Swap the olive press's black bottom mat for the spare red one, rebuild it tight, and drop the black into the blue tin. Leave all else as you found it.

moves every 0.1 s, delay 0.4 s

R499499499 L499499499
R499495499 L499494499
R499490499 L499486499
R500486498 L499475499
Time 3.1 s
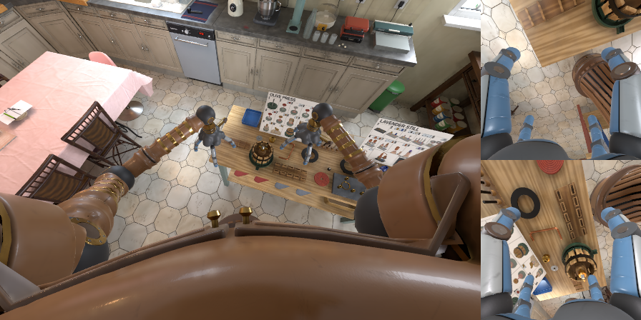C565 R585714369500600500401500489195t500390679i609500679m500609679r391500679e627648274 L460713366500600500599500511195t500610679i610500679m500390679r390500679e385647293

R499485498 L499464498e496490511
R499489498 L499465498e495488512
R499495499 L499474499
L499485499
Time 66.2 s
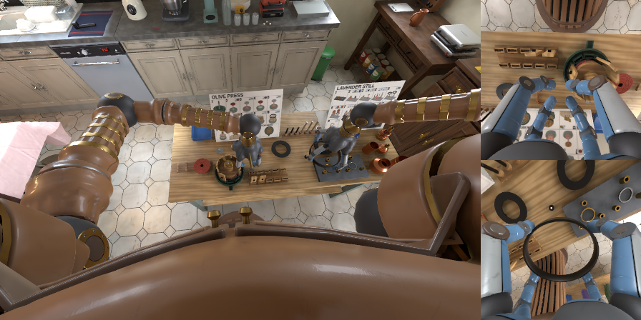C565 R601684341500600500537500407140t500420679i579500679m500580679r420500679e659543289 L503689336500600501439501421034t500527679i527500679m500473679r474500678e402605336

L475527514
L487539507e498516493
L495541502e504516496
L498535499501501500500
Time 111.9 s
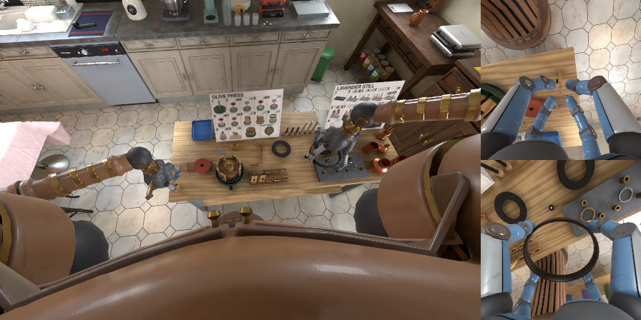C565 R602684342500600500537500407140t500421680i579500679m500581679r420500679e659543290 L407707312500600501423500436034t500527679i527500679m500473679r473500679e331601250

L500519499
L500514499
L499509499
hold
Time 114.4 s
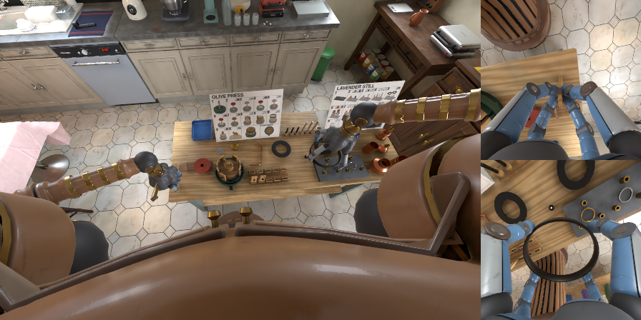C565 R602684342500600500537500407140t500421680i579500679m500580679r420500679e659543290 L408717312500600500423499436006t500512677i513496677m502487677r489503676e333607251

L514463503498489501500
L523460506497485501500
L531461508497484502500
L536464509497483502500t501474481i464513471m495536472r532490476
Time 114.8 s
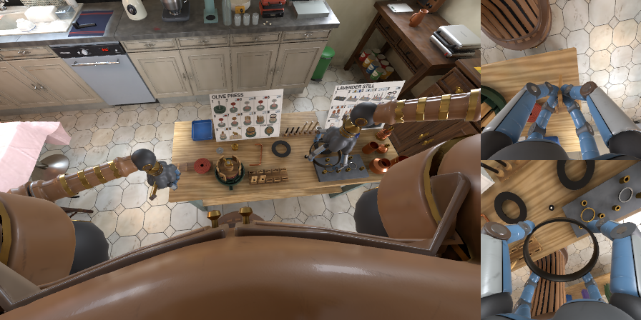C565 R602684342500600500537500407140t500421680i579500679m500580679r420500679e659543290 L408710312500600499425499434006t500512677i513496677m502487677r489503676e333605251

L539467510497483502500
L542470510497483503500t501474481r532489476e525518552
L544473510497483503500
L545475511497483503500t501474481i464514471m494536472r531488476
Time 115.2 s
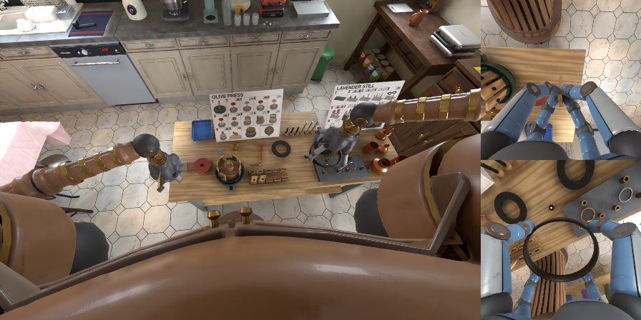C565 R602684342500600500537500407140t500421680i579500679m500580679r420500679e659543290 L419693316498600496442495419006t500512677i513496677m502487677r489503676e335607258

L545478511497484503500
L545481511497484503500t501474481i464515471r531487476e539505555
L547483511498484503500e535480563
L548485512498483504500t501474481i464516471e535462567
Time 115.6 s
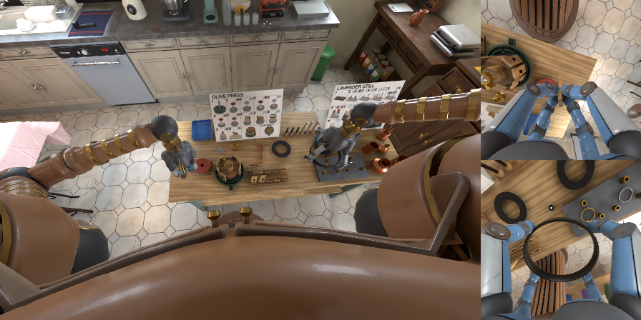C565 R602684342500600500537500407140t500421680i579500679m500580679r420500679e659543290 L437680320496599491465490407006t500512677i513496677m502487677r489503676e345615278

L549487512498483504500t501474481i464517471m493536472r531486476e539456564
L549490513498483503500t501474481e543463554
L550493513498483503500t501473481r531485476e547483541
L550497512499484503500t501473481i464518471e550500531
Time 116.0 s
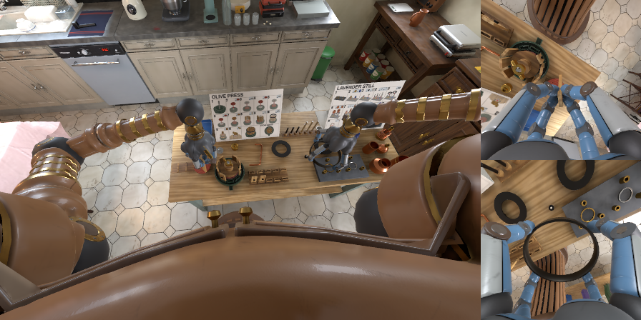C565 R602684341500600500537500407140t500421680i579500679m500580679r420500679e659543289 L458672326494599485490485402006t500512677i513497677m502487677r489503676e361615303

L549503512499484503500t501473481i464518470e551507524
L548509512499483504500t502473481i464519470r531484476e550510519
L546516512499483504500t502473481e550511515
L544523510499484504500t502473480i464520470m492536472r531483476e548512511
